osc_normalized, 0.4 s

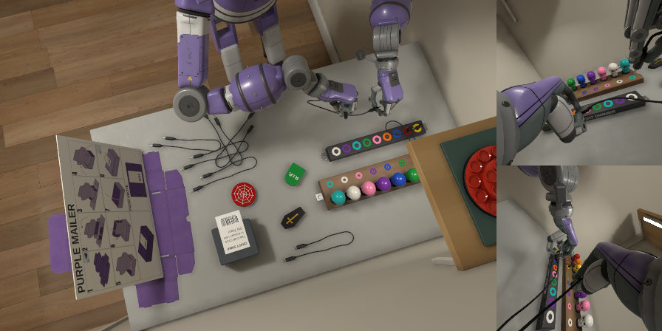R 462 49 182, 46 12 -88, 41 85 33, 0, tips 14 37 125, 16 56 127, 6 45 64, -10 43 56. L 485 172 102, 21 -24 -95, -98 0 -22, 0, tips 18 -35 106, 20 -56 108, 7 -44 66, -10 -42 58. Base. Camera 680 -398 1181, -20 12 -97, 47 88 1

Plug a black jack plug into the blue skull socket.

[-0.004, 0.000, 0.059, -0.017, 0.037, 0.055, 1.00, 0.000, 0.000, 0.000, 0.000, 0.000, 0.000, 0.000, 0.000, 0.000, 0.000, 0.000, 0.000, 0.031, -0.030, 0.211, -0.187, -0.114, 0.257, 1.00, 0.001, -0.016, -0.003, 0.003, 0.013, -0.004, 0.000, -0.006, -0.015, 0.000, -0.005, -0.015, 0.000, 0.000, 0.000]
